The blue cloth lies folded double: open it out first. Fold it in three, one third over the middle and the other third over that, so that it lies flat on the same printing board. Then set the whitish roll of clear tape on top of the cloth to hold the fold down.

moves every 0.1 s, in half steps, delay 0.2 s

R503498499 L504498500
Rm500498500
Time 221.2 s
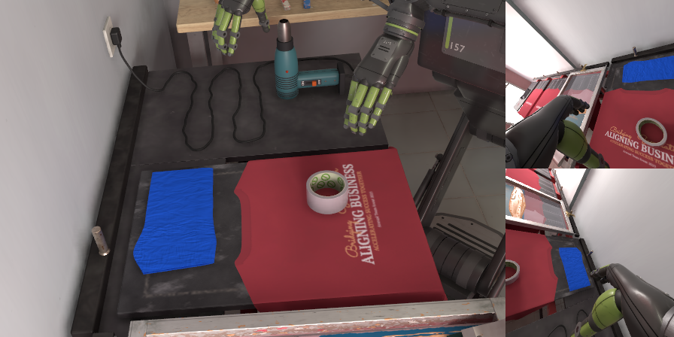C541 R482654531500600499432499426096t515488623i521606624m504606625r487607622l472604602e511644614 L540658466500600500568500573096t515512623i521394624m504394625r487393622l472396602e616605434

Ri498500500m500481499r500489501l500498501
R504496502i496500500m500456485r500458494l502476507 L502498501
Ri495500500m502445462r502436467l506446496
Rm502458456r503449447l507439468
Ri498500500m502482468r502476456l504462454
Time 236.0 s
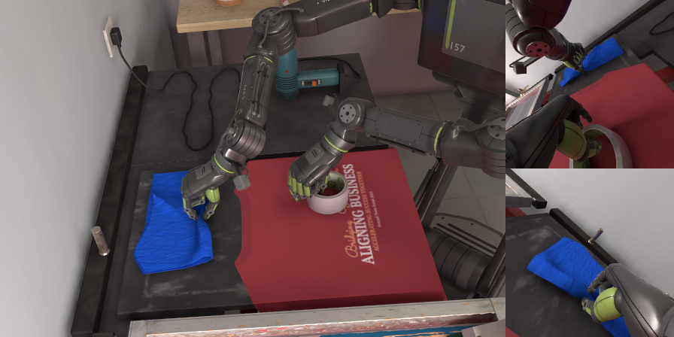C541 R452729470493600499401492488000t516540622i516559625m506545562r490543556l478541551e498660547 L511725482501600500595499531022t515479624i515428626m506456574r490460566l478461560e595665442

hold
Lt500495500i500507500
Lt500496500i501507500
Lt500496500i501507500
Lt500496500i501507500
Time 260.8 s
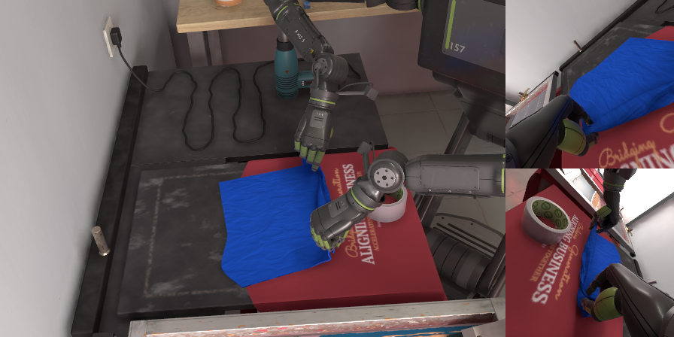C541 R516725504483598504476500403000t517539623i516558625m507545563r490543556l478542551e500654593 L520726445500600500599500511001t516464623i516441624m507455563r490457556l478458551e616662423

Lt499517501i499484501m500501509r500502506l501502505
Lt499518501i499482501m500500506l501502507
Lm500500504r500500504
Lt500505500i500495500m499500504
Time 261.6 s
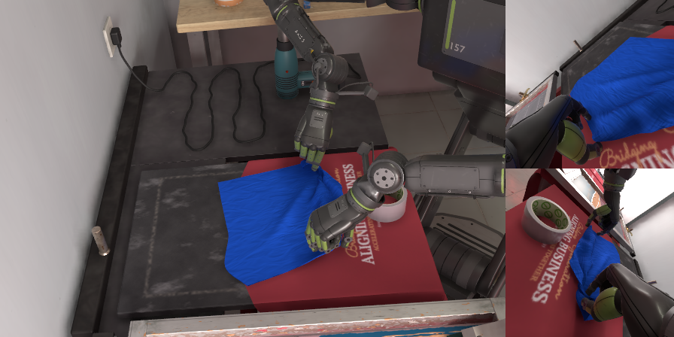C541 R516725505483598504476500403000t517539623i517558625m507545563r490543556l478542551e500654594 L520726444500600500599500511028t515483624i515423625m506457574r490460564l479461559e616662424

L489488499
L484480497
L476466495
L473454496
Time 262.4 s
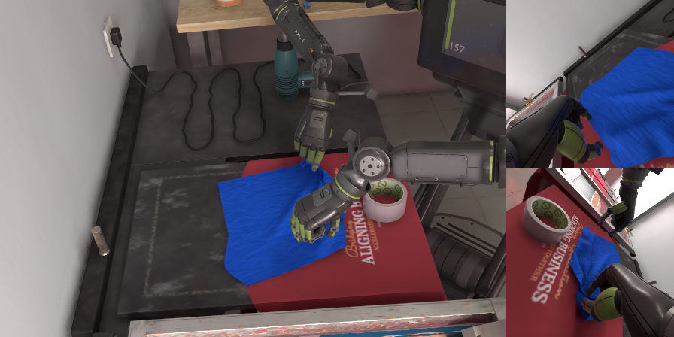C541 R516725505483598504476500403000t517539623i517558625m507545563r490543556l478542551e500654594 L512716444500600500599500511028t515483624i515423625m506457574r490460566l478461560e610657426

hold
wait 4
L502498501500498500500t500502500i500499500
L498512499500486500500
L492526498500474500500
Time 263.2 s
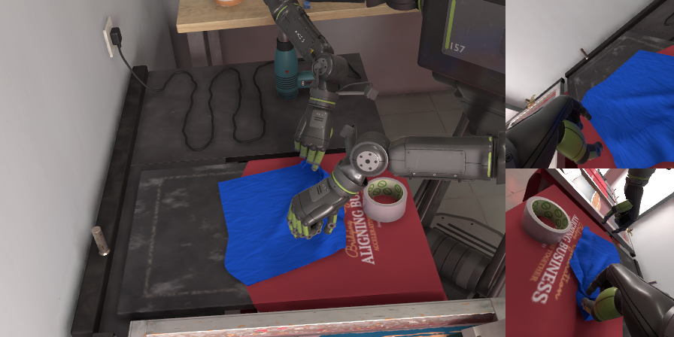C541 R516725505483598504476500403000t517539623i517558625m507545563r490543556l478542551e500654593 L511714443500600500599500511028t515483624i515423625m506457574r490460566l478461560e609656426

L491530500500468500500
L489526499500468500500
L489526499500468500500
L492524498498466499500
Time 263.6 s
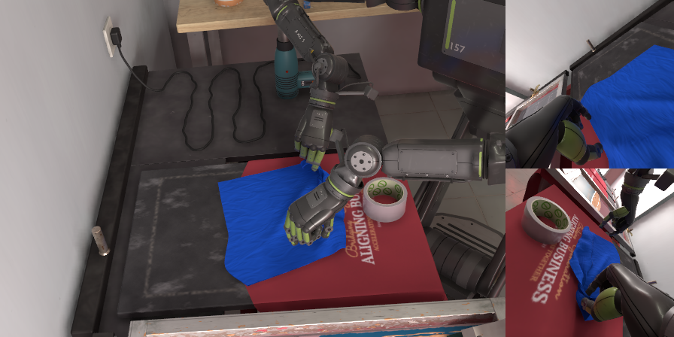C541 R516725505483598504476500403000t517539623i517558625m507545563r490543556l478542551e500654593 L509719443500600500595500530030t515485624i515422625m506457574r490460566l478461560e605659430

L494520499498468499500
L496520500500474500500
L500522500500484500500
L503520499
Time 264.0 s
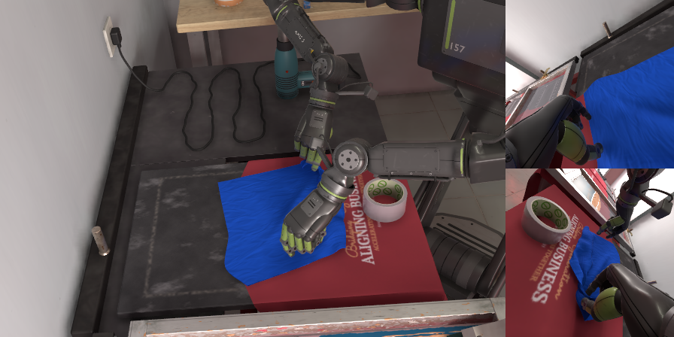C541 R516725505483598504476500403000t517539623i517558625m507545563r490543556l478542551e500654593 L506725443501600500585499552030t515485624i515422625m506457574r490460566l478461560e600662435

L502514501
L502506501
L502504501
hold
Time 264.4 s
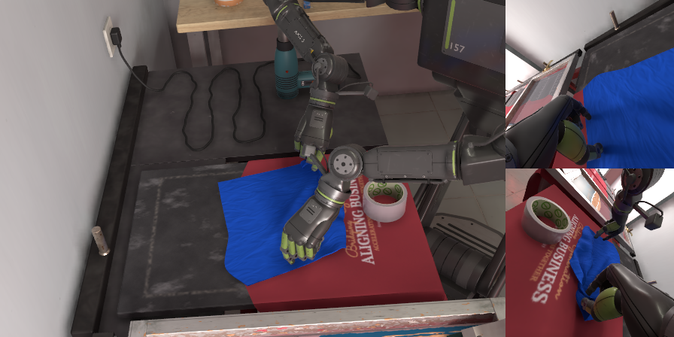C541 R516725505483598504476500403000t517539623i517558625m507545563r490543556l478542551e500654593 L506729443501600500583499556031t515485624i515422625m506457574r490460566l478461560e600663436

Lt500499500i500499500
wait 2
L504504502t500497500i500501500
Lt501492500i501507500m501500499r500500499l500500499
Lt501486499i501513499m501500497r500500497l501500497
Lt501485498i502515498
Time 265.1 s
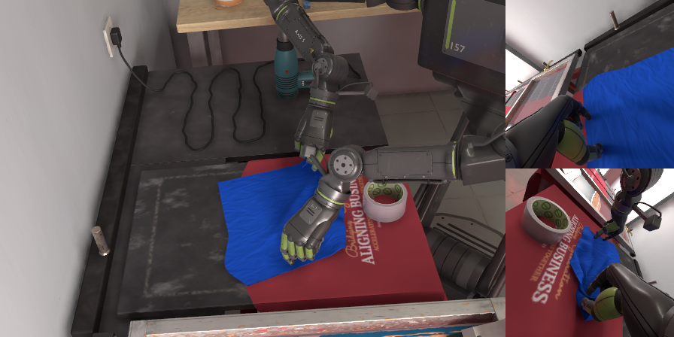C541 R516725505483598504476500403000t517539623i517558625m507545563r490543556l478542551e500654593 L506729443501600500583499556030t515485624i515422625m506457574r490460566l478461560e599664437

L504502500t501485497i502515497m500500497r500500497l501499497
L504502500t501488498i501511498m500500497r500500497l501499497
Lt500491498i500508498m500500497
L503502499t500493499i500506499m500500497r500500497l500500498
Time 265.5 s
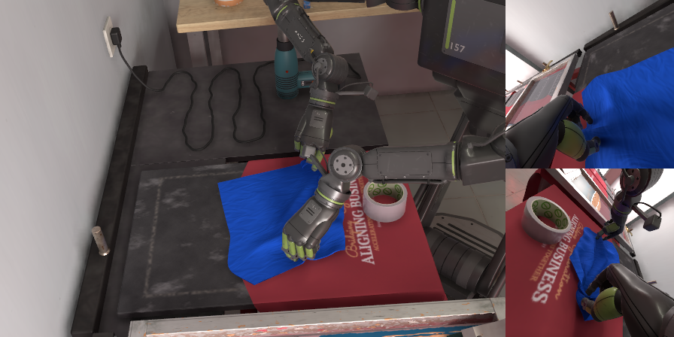C541 R516725505483598504476500403000t517539623i517558625m507545563r490543556l478542551e500654593 L506729443501600500583499556011t516472623i516435624m507457571r490460563l479461557e599664437

Lt500494499i501506499m500500497l500500498
Lt500494499m500500497r500499497l500500498
L503502499t500495500m500500497l500499498
Lt499498500i499500500
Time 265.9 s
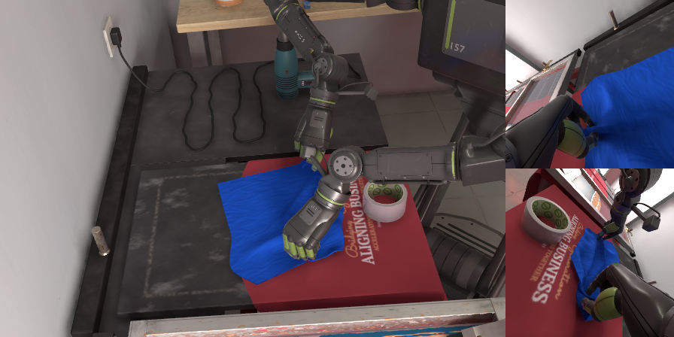C541 R516725505483598504476500403000t517539623i517558625m507545563r490543556l478542551e500654593 L506730443501600500583499556001t516465622i517442623m507457567r490460559l479460554e599664437

Lt500495499i500504499m500499498r499499499l500499499
Lt500493498i500506499l500499499
Lm500499499r500499499
Lt500492498i501506498r500499499
Lt500491498i501507498
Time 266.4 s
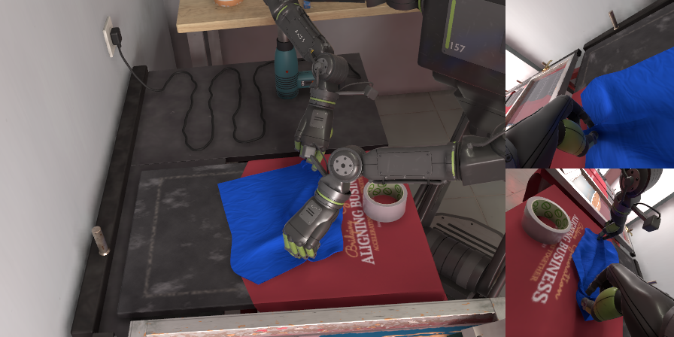C541 R516725505483598504476500403000t517539623i517558625m507545563r490543556l478542551e500654593 L506730443501600500583499556000t516463622i516445623m507456563r490458557l478459551e599664437

Lr500499499
hold
L503504497t500491497i501508497
Lt500490497
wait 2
R493486497500502500500 L501484498499504502500
R485472495500504500500 L496462498499508502500
R478464496500504500500 L491444500499510502500
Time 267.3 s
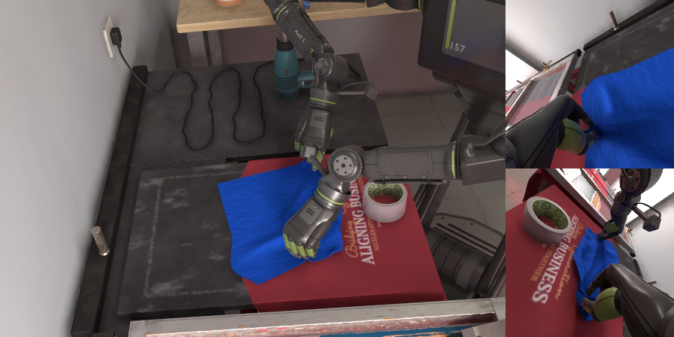C541 R515724504483598504475500403000t517539623i517558625m507545563r490543556l478542551e500653594 L506729443500600500584499555000t516462623i516445623m507455563r490457556l478458551e600663436

R475462497500504500500 L488438503500510500500
R470462497501506498500 L479440503500514500500
R466464498499508497500e503480512 L470444504500518500500
R462466496499506497500e502478510 L465448504500520500500
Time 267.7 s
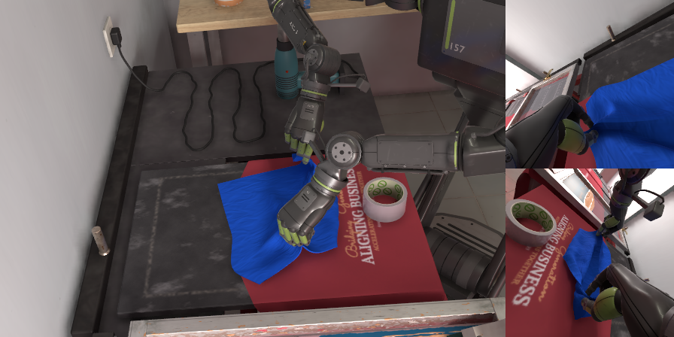C541 R509716504484599505471500404000t517539623i517558625m507545563r490543556l478542551e500650596 L502716443500600500588500547000t516462623i516445623m507455563r490457556l478458551e598657436

R462468496499506497500e503484508 L465450504499520502500
R469472497499506497500e503492508 L470458504499516502500
R475476497 L477464503500512500500
R487486499500502500500 L488480501500508500500
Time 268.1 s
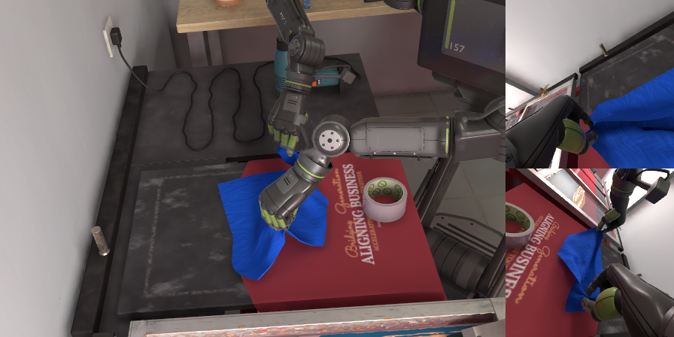C541 R501710503487599505467500406000t516539623i517558625m507545563r490543556l478542551e501647598 L494706444500600499594500534000t516462623i516445623m507455563r490457556l478458551e594652440

R498494499
hold
hold
hold
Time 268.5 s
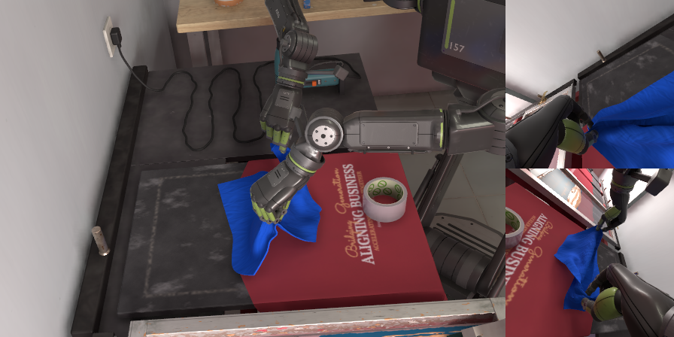C541 R499708503487599505466500406000t516539623i517558625m507545563r490543556l478542551e501646598 L492704444500600499595500531000t516462623i516445623m507455563r490457556l478458551e592651442

hold
hold
hold
hold
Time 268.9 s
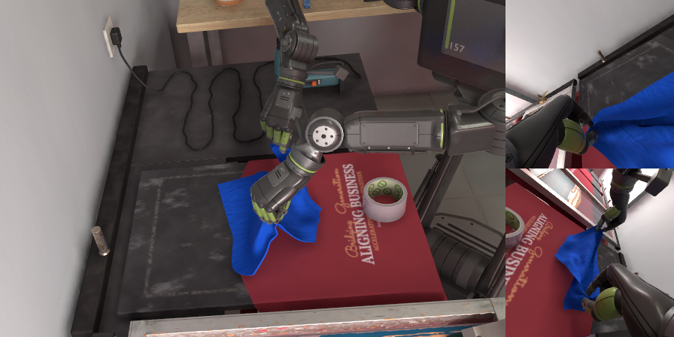C541 R499708503487599505466500406000t516539623i517558625m507545563r490543556l478542551e501646598 L492704444500600499595500531000t516462623i516445623m507455563r490457556l478458551e592651442

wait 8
R489496499 L485490504500504504500
R474496499 L467486509499506506500
R467500500 L457488513498508508500
R469506501 L452494513498508510500t500491497
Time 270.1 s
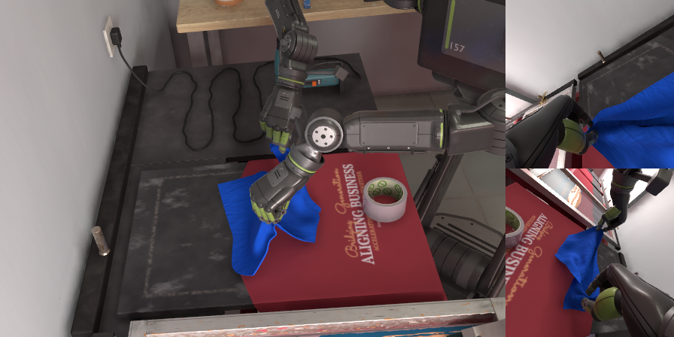C541 R497708503487599505466500406000t516539623i517558625m507545563r490543556l478542551e501646599 L490703445498600500596502529000t516462623i516445624m507455563r490457556l478458551e590651445

R476514500 L460512510496506514500
R485520500 L471530511493502519500
R493526497 L481542507495500520500i502509497
R499530497 L490546507496500518500
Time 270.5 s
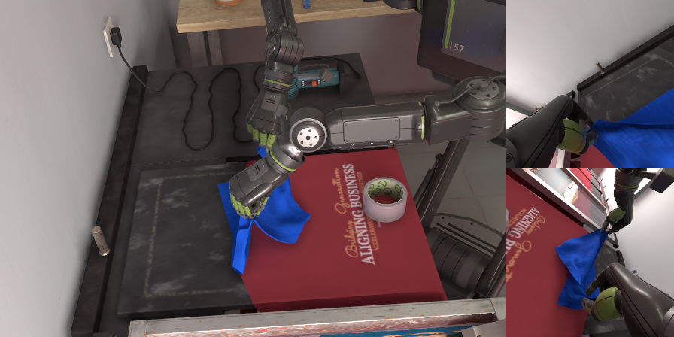C541 R490711503487599505466500406000t516539623i517558625m507545563r490543556l478542551e501647598 L479705448490599498596510524000t517462623i516444624m507455563r490457556l478458551e585655454

R502532501 L496550505496500514500t500491497
R503534503 L500550504498502510500
R505532503 L503544503498500508500i501510497
R506524501 L505534503499500506500
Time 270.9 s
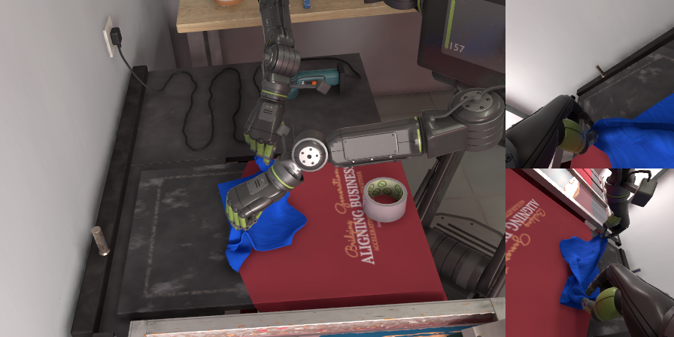C541 R489718502487599505466500406000t516539623i517558625m507545563r490543556l478542551e501649597 L476716449478598495595522524000t517462623i517444624m507455563r490457556l478458551e585662455

R504512500 L506516501t500490497
L505504498499500502500i502510496
Li502511496
Lt500489496
